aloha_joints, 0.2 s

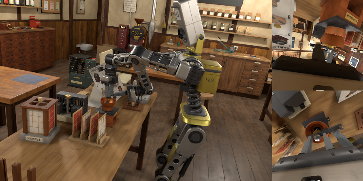R joints 85 -11 -84 52 -98 92 -98, 492 96 183, 0 0 -100, -35 -94 0, 36. L joints 101 -10 -139 111 -146 101 152, 462 36 163, 95 19 -26, -20 98 0, 0. Torso joints 450. Base. Camera 234 1341 663, 7 -94 -33, -99 -12 11
[1.769, -0.178, -2.434, 1.943, -2.547, 1.771, 2.660, 0.00, 1.491, -0.184, -1.469, 0.900, -1.706, 1.613, -1.712, 0.33, 0.450, 0.000, 0.000, 0.000]

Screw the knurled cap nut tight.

[1.769, -0.178, -2.434, 1.943, -2.547, 1.771, 2.660, 0.00, 1.500, -0.185, -1.489, 0.896, -1.686, 1.601, -2.237, 0.33, 0.450, 0.000, 0.000, 0.000]
